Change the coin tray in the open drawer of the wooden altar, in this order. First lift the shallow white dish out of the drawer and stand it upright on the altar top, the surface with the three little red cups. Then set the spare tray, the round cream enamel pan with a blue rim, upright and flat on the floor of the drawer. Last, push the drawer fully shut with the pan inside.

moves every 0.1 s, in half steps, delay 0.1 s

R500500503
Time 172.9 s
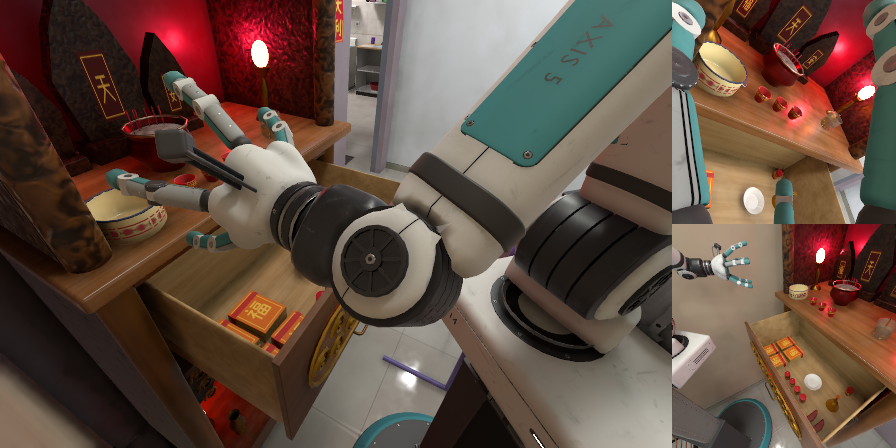C537 R467539327429507570570518569158t500410647i585472647m553573647r447573647l415472647e583470318

R501502504496500501500t500504500i496501500m498497500r502497500l504501500
R501508512488502501500t500507500i493502500m496494500r504494500l507502500
R503516518480504500500t500510500i491503500m494492500r506492500l509503500
R503522525473506500500t500510500i490503500m494492500r506492500l510503500
R505526531467506502500t500509500i496502500m497496500r503496500l504502500
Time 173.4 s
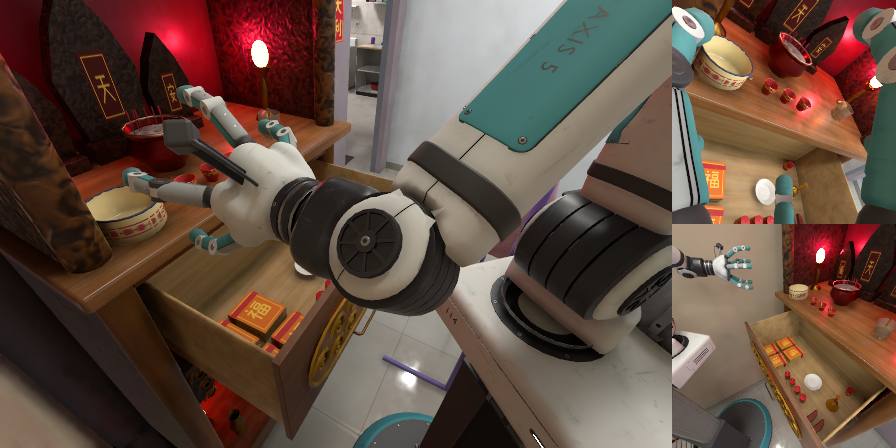C537 R468543330430516570571528564143t500421647i576475647m547564647r453564647l424475647e585470318

R504528534464508501500i496501500m498497500r502497500l504501500
R504532534463512500500t500498500i497501500m498497500r502497500l503501500
R503532532463514500500t500498500
R503532532463514500500t500501500
R504530534466514500500t500504501i493502501m496495501r504495501l507502501
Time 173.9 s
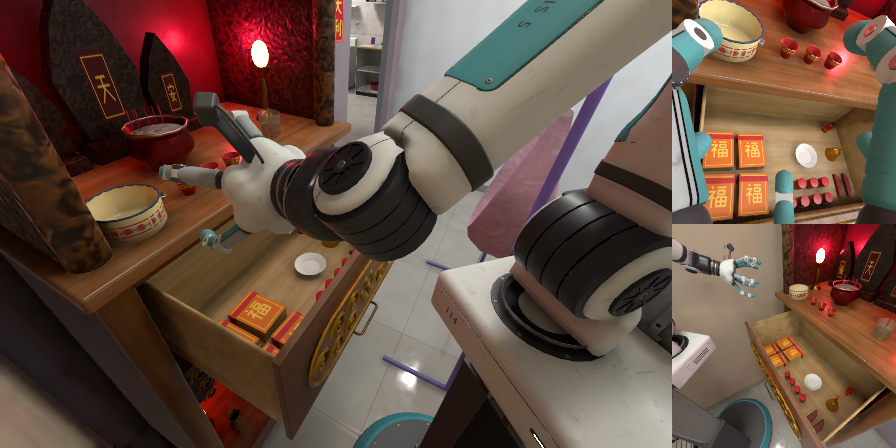C537 R469552339438540567577547543134t500424647i571477647m544560647r456560647l429477647e590471318

R504532537466516500500t500515501i478507501m487482501r513482501l522507501
R504534537466518500500t500500499i500500499m500500499r500500499l500500499
R505536538466520500500t500497499i506498499l494498499
R505538541468520500500
R505540545468520500500
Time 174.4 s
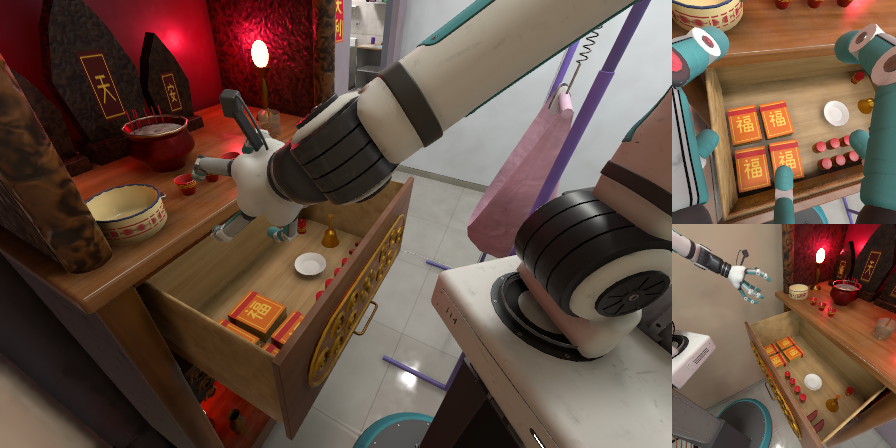C537 R470562349448560561581557513128t500426647i568478647m542558647r458558647l432478647e588470315

R508542546470522502500
R509544547470524502500m501501500r499501500
R509548550470524502500
R510550555471526504500
R511550556473526504500
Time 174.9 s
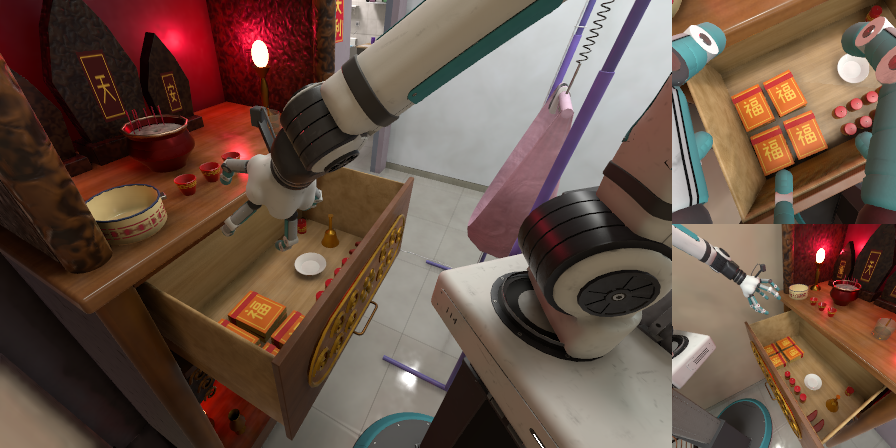C537 R473576361460576552579557478132t500426647i570477647m543560646r457560646l430477647e580470313

R510552559473526504500
R513556562473528504500
R514560564475528506500
R513562567476528505500
R514566568478530503500
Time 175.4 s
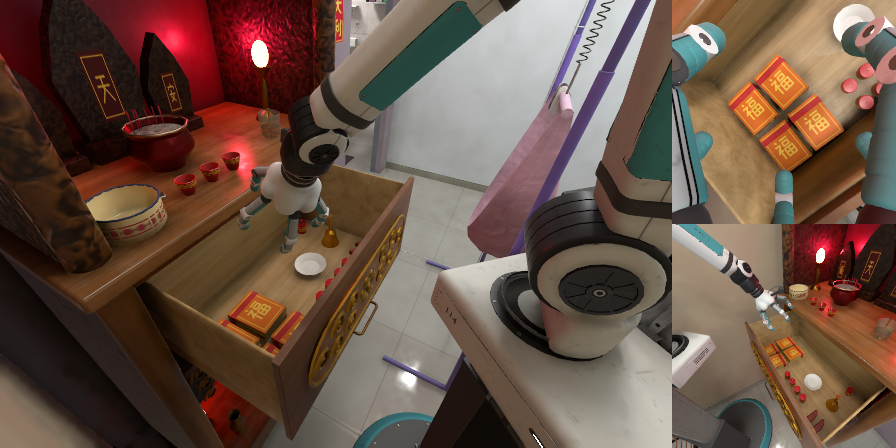C537 R476592378468586541567551446132t500426647i570477647m543560646r457560646l430477647e564470320

R514570568479532505500
R514574568479532505500
R513576570479532505500
R513578570482532506500
R514582571483532504500
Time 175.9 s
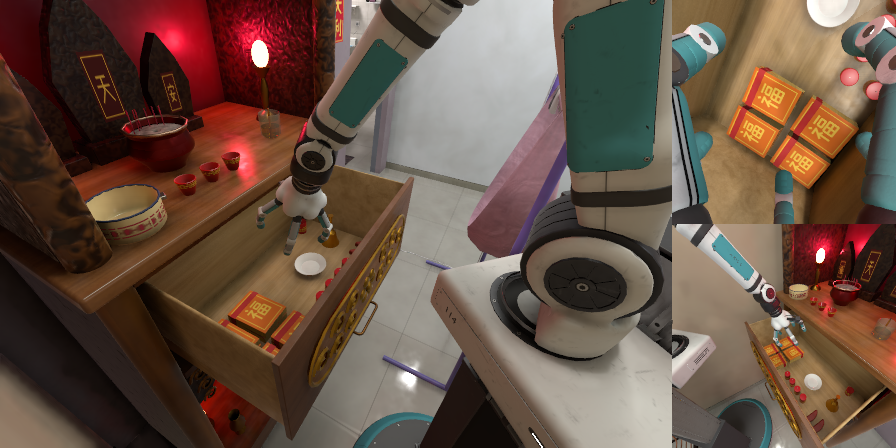C537 R479613396475592532544540419132t500426647i570477647m543560646r457560646l430477647e547477337

R514584571486534505500
R514584568486534505500
R513584567486532505500
R513584567489532505500
R513586567489532505500
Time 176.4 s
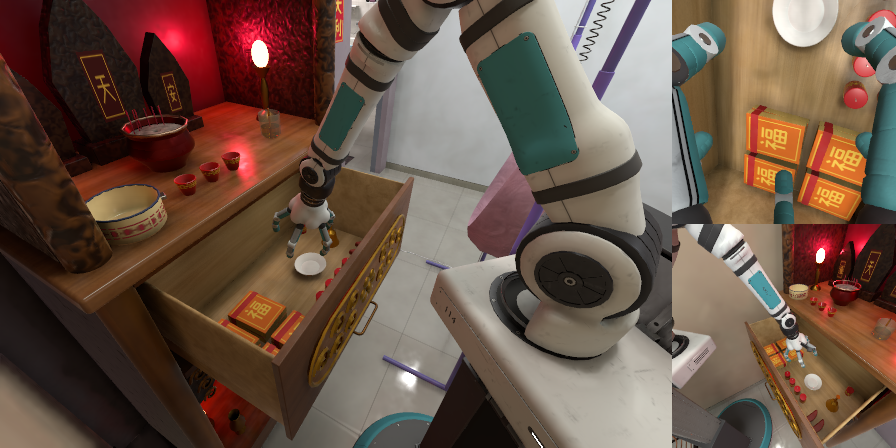C537 R483637415480595526515529405132t500426647i570477647m543560646r457560646l430477647e534493358

R513586567489532505500
R513582562491530504500
R512576558492528503500
R511562546494524502500
R509544533496518501500
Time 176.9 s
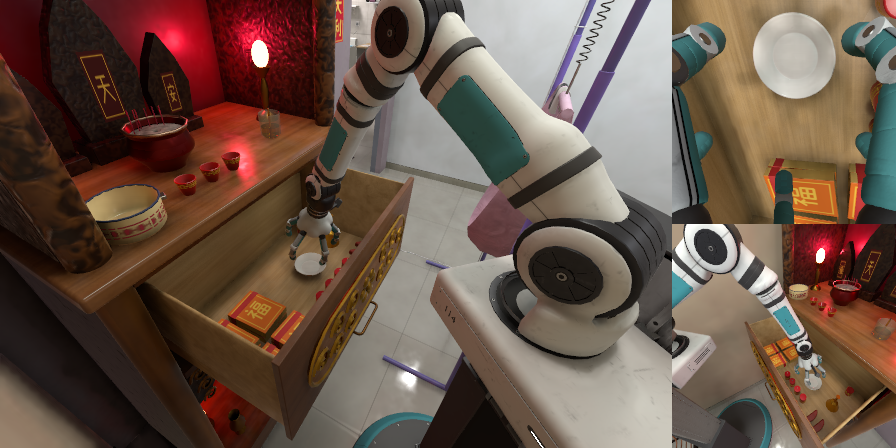C537 R485659432484596521487519403132t500426647i570477647m543560646r457560646l430477647e529512375

R504522517498510501500
R503506505
hold
R502498499500500500500
hold
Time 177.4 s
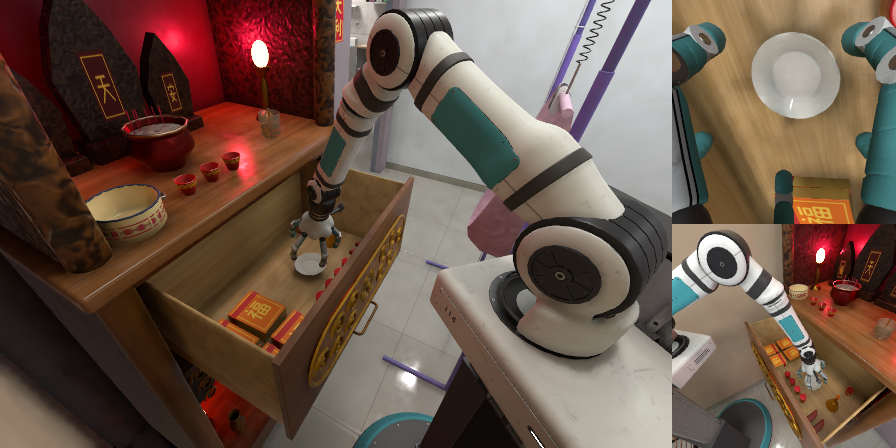C537 R486662434485597521483518403132t500426647i570477647m543560646r457560646l430477647e529516377

Rt500501500m499499501r501499501
R499510498497500500500t500502500i499500500m498498501r502498501l501500500
R497526502492500496500t500506500i494502501m495493501r505493501l506502501
R493546507488500494500t500501500i499501500m499499500r501499500l501501500
R490562510483498493500t500501500i498501500m499498500r501498500l502501500
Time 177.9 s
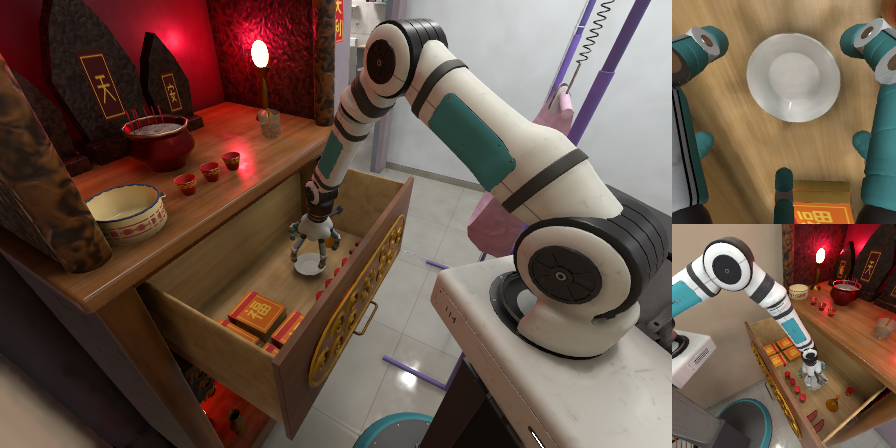C537 R485668435487598516483514402122t500430647i567478647m540556647r460556647l433478647e527522379

R490564507485498493500t500498499i501500499m502503499r498503499l499500499
R493556505489500495500
R497544500494500495500t500499500
R500538500497500495500
R500526500
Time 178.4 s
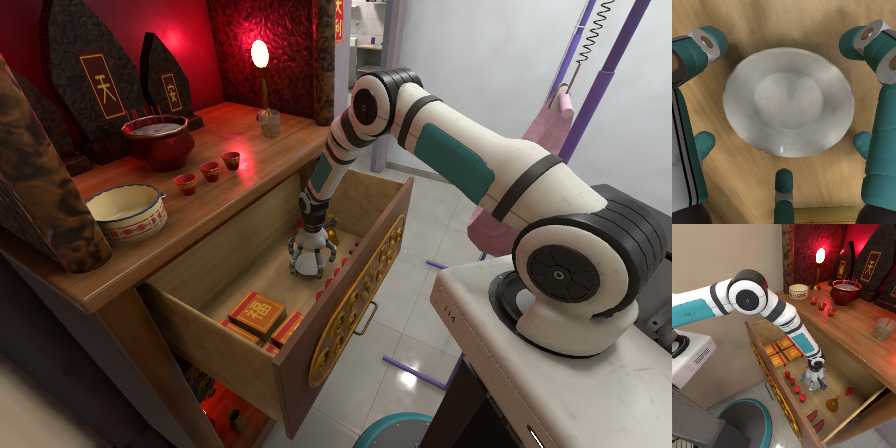C537 R483683436493600506485505401128t500428647i568478646m542558646r458558646l432478646e524539384

hold
R502498499500500500500
Rt500502500i499500500m499499500r501499500l501500500
Rt500505500i496501500m497496500r503496500l504501500
Rt500506500i495502500m497495500r503495500l505502500
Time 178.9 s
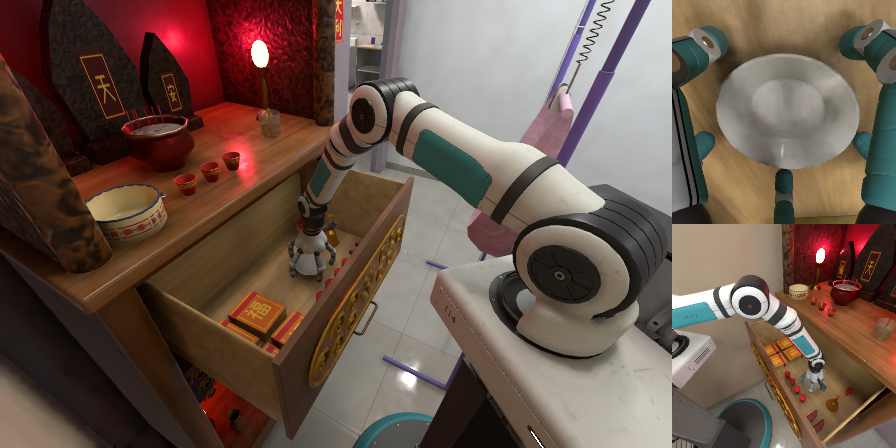C537 R483684436493600505484504401125t500430647i567478646m542557646r458557646l433478646e524540384

Rt500504500i495502500m497495500r503495500l505502500
Rt500502500i495502500m497495500r503495500l505502500
Rt500501500i495502500m496495500r504495500l505502500
Rt500502500i495502500m496495500r504495500l505502500
Rt500503500i495501500m497496500r504496500l505501500
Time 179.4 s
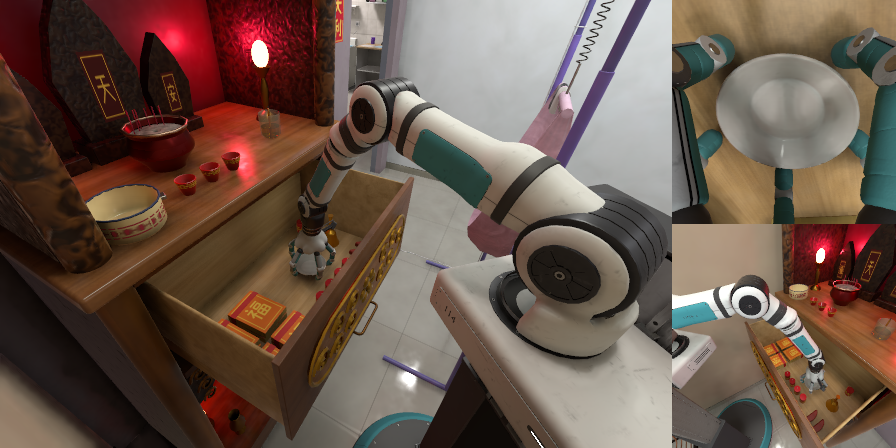C537 R483684436493600505484504401111t500434647i559481646m537550646r464550646l441481646e524540384

Rt500504500i495501500m500500501r503496500l505501500
Rt500504500i495501500m501501500r503496500l505501500
Rt500504500i499500500r500499500l500500501
Rt500504500
Rt500502500i495502500m497496500r503496500l505502500
Rt500505500i490503500m494492500r507490500l511504499
Rt500508499i485505498m491488499r510486498l515505498
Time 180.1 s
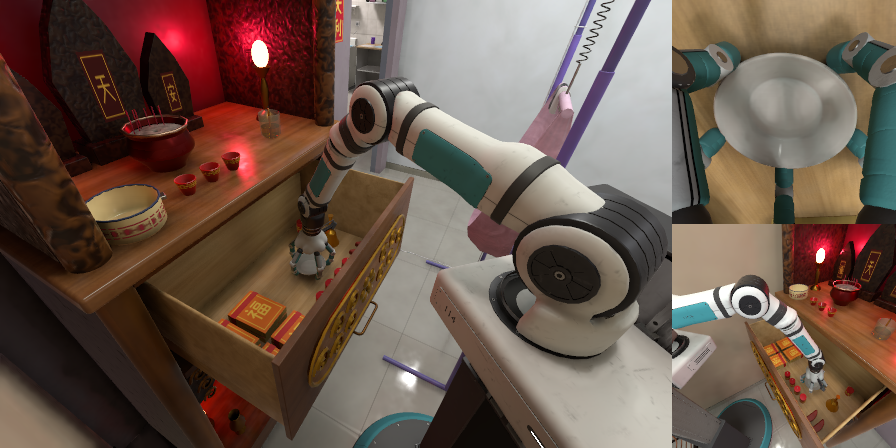C537 R483684437493600505484504401104t500439647i556482646m536549646r466547646l443482647e524540384

Rt500509499
Rm492491499r508489498
Ri487504499
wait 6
R505480497
R510458493
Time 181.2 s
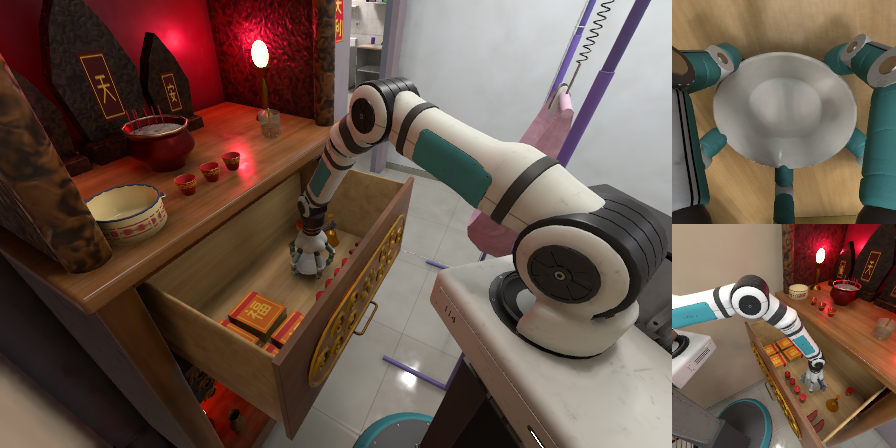C537 R483684436494600505485504401102t500440646i555482646m536548647r467546646l444482646e524539384

R517434490
R526416484500502500500
R533402481500504500500
R538398478500504500500
R538398478500504500500
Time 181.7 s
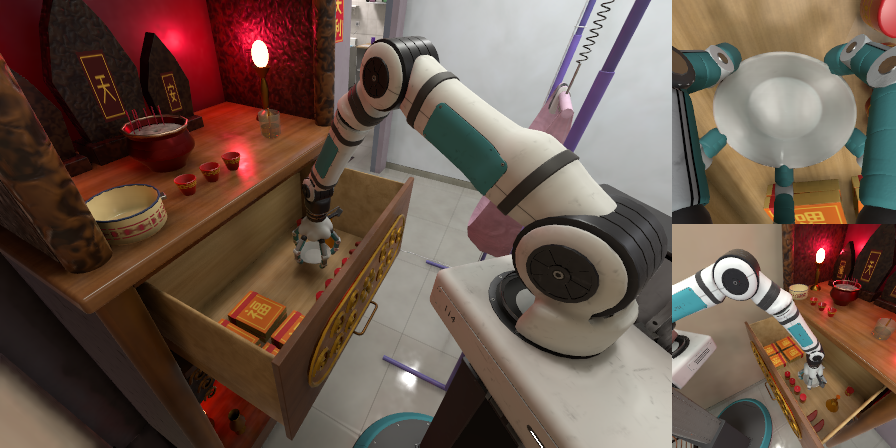C537 R489664433493600506483505402102t500440646i555482646m536548647r467546646l444482646e530517378

R538398480m491492499l513503499
R533396484497504500500
R526394484497506500500
R518392487499506498500
R511390492499504498500
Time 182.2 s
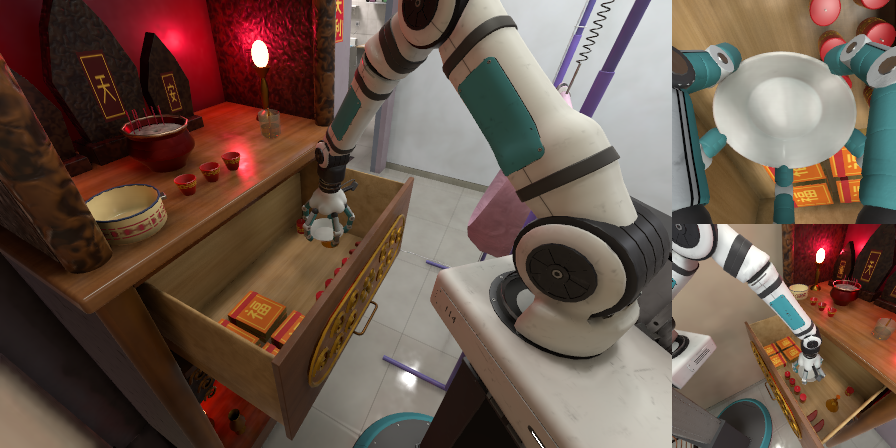C537 R497636429493600506478504402102t500440646i555482646m535548647r466546646l444482646e541496367

R505390497500506500500
R500390500500506500500
R497390500499506498500
R496388501499506498500
R496388501500506500500
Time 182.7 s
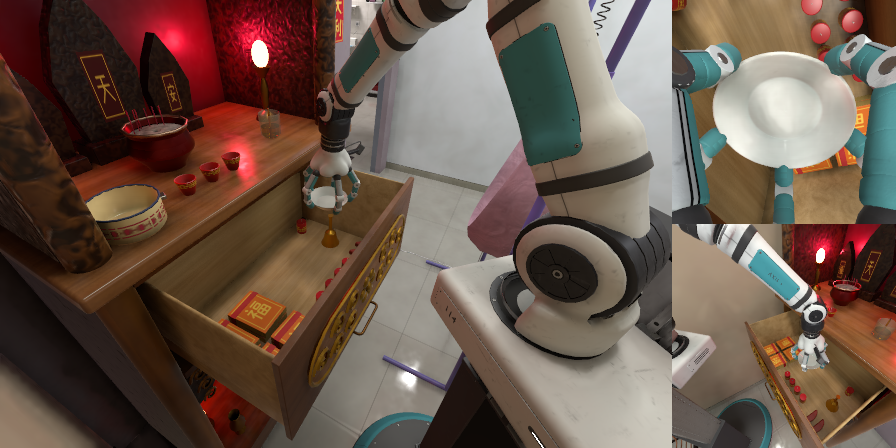C537 R498606428494600506473504404102t500440646i555482646m535548647r466546646l444482646e549484354

R496390501500506500500
R491392504500508500500
R478396511500508500500
R456412521500506500500
R434434535500506500500
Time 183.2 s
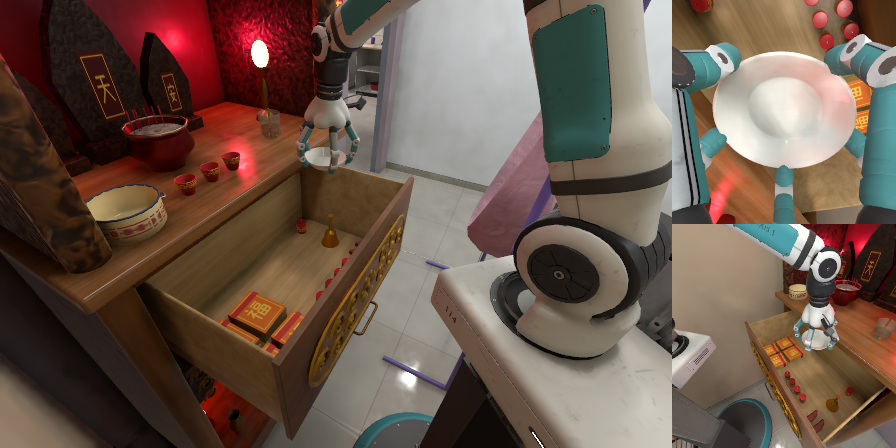C537 R494577430494600507467505406102t500440646i555482646m535548647r466546646l444482646e551480348

R417466545500506500500
R407492549498506501500
R407508549
R410514547500504500500
R423516540
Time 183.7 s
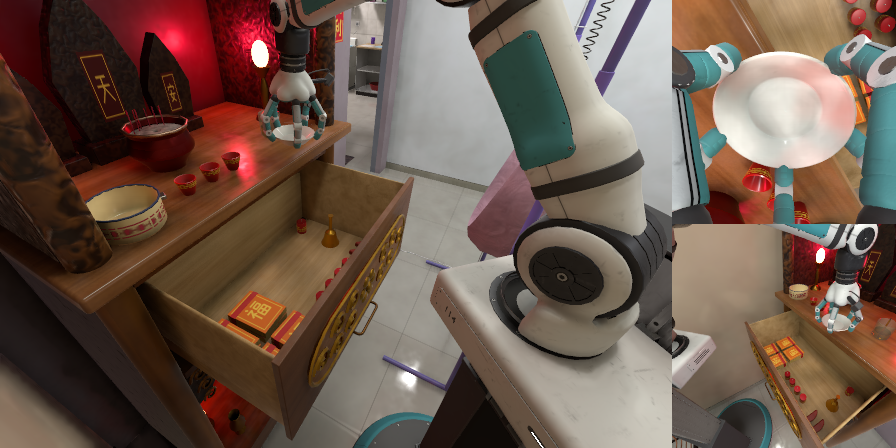C537 R471573443495600506462504407102t500440646i555482646m535548647r466546646l444482646e535495363

R437518533
R456524524
R473534514
R489536505
R500532500501502502500
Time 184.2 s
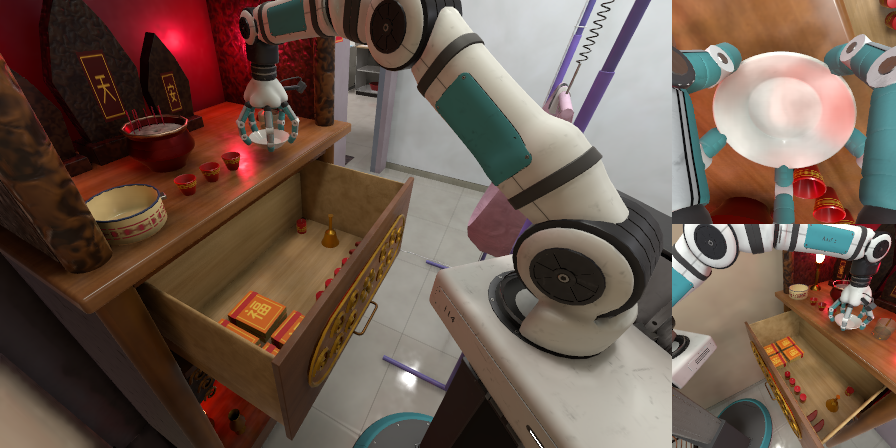C537 R457581450495600506461504408102t500440646i555482646m535548647r466546646l444482646e527509370

R503524498
R503514498501500502500
hold
R504500499t500506500i491503499m494493499r507492499l510503500
Rt500502500i497501500m498498500r502497500l503501500
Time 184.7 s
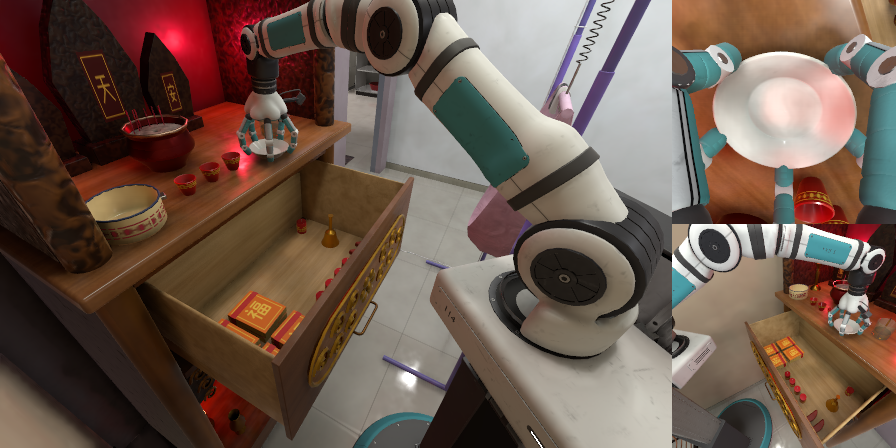C537 R457586450495600507461504408102t500440646i555482646m535548647r466546646l444482646e527509370

Rt500499500i501500500m500501500r500501500l499500500
R503498498m500501500
Rt500499500i501500500m500501500r500501500
Rt500499500m501501500l500499500
Rt500497500i503499500m502502500r499502500l498499500
Rt500494500i508497500m504505500r495507500l493497500
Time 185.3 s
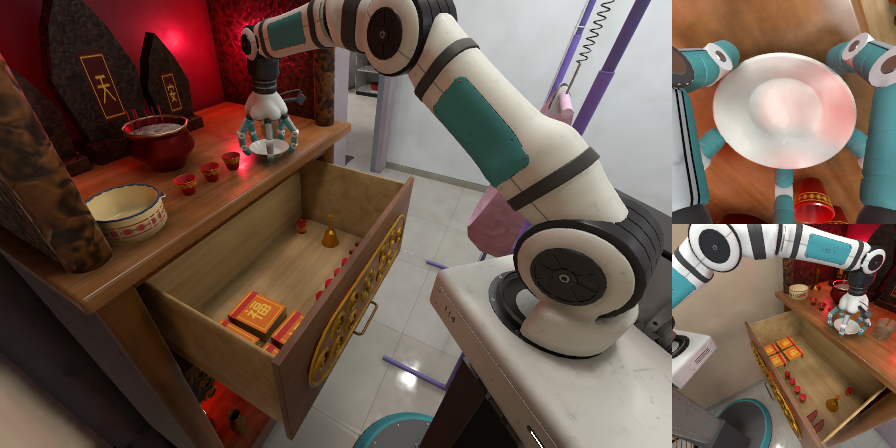C537 R457586451495600507461504408107t500438647i557482646m536550646r465548646l442481647e527509370

Rt500494500i509497500r494508500
Rt500497500i506498500r496506500
Rt500499500i502499500r498502500l498500500
hold
hold
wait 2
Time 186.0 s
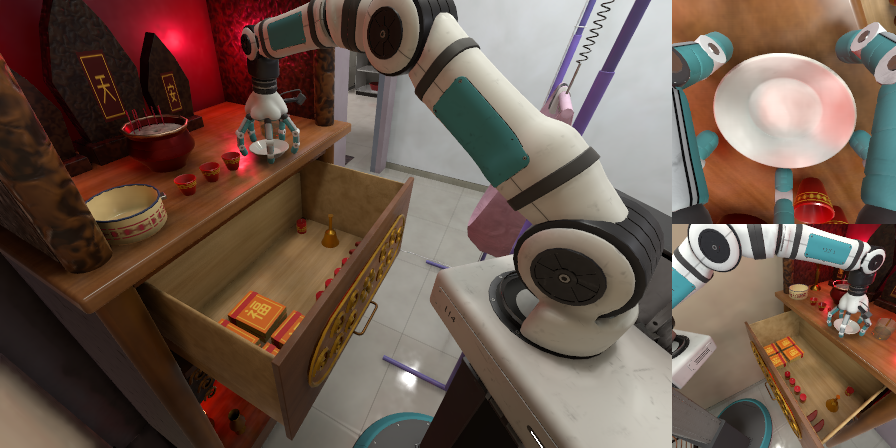C537 R457586450495600507461504408120t500432647i565479646m540555647r460555647l435479647e527509370

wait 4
R507478495501500502500
R507458493505502504500t500499500i501500500m501501500r500501500
R501440477506510508500t500495500i504499500m503504500r498503500l496498500
R493434459507518513500t500492500i507498500m505507500r496506500l493497500
R485436444506526515500t500490500i510497500m506509500r494508500l490497500
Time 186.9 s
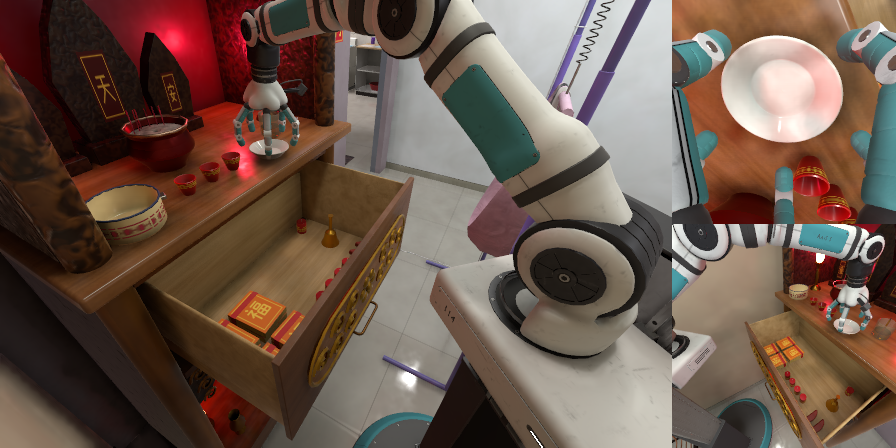C537 R456575446490599511454505411128t500428647i568478647m542558647r458558647l432478647e531500364

R480444438504532517500t500489500i511496500m507509500r493509500l489497500
R478450435503534518500r495507500
R475452434501534519500
R472458429498532518500l499499500
R469464426496532518500
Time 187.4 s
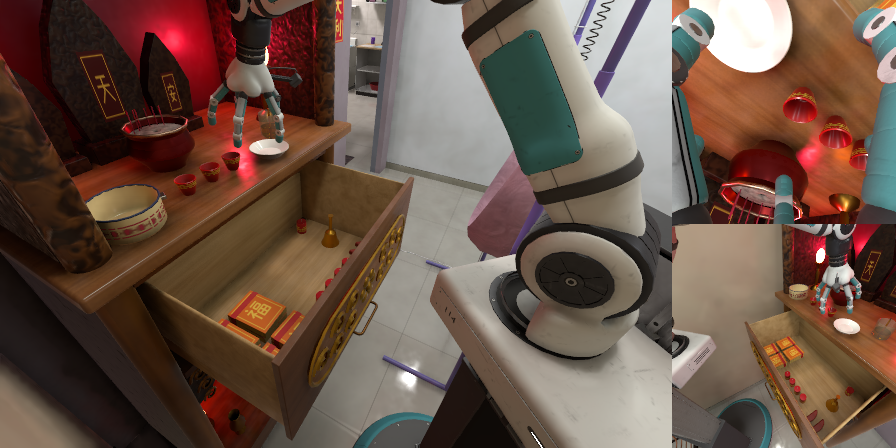C537 R449562429478596518429497430150t500417647i579474647m549567647r451567647l421475647e537486349

R463472424493532517500
R457480420492532516500
R455490417488532514500
R451498414483532514500
R447506412481532511500
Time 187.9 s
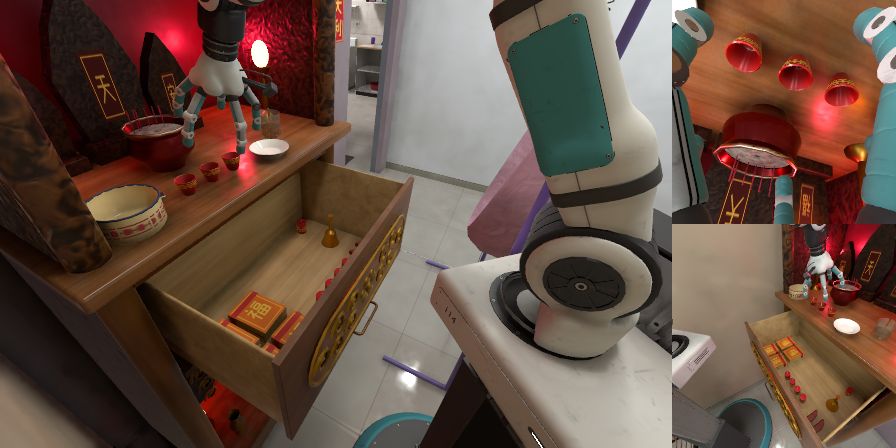C537 R436558407470594517413480456151t500417647i579474647m549567647r451567647l421474647e538482340

R444510412480530510500
R444514412478530511500
R444512412478530511500
R444512412479530508500
R446510414479530508500
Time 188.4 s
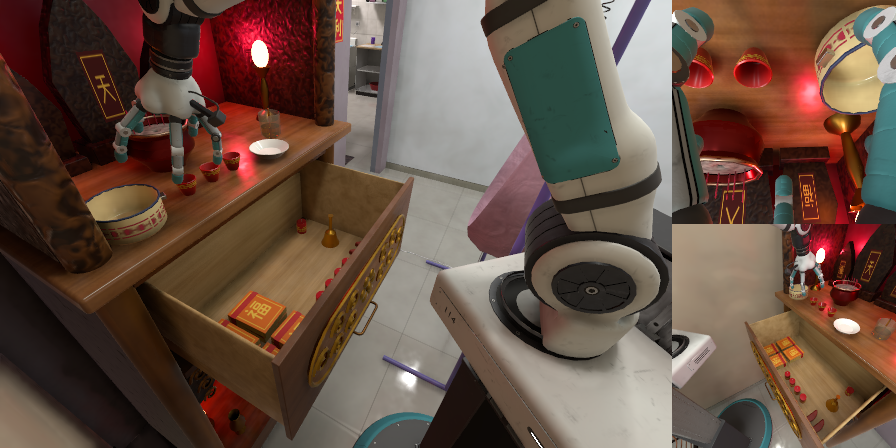C537 R420561383466594509406467488151t500417647i579474647m549567647r451567647l421474647e532483335

R449512418479528508500
R455510427480524507500
R468506444485518503500
R479502463490512503500
R492500481495506503500
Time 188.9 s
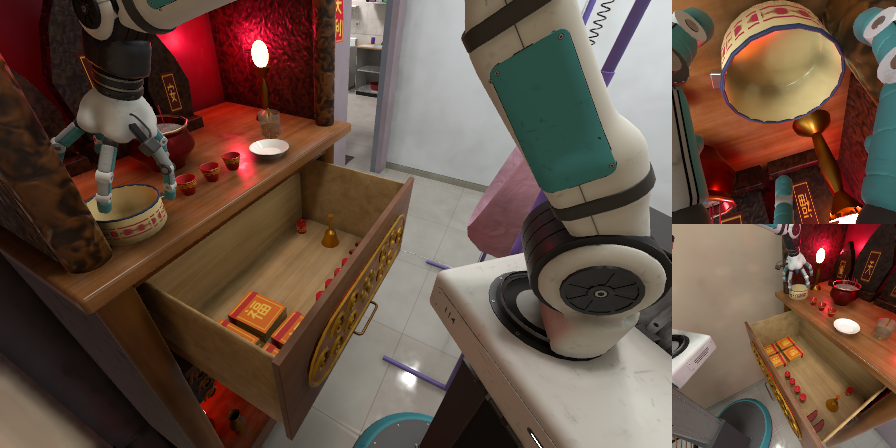C537 R409564365463593502408463512151t500417647i579474647m549567647r451567647l421474647e526486331

hold
hold
hold
hold
hold
R503498500
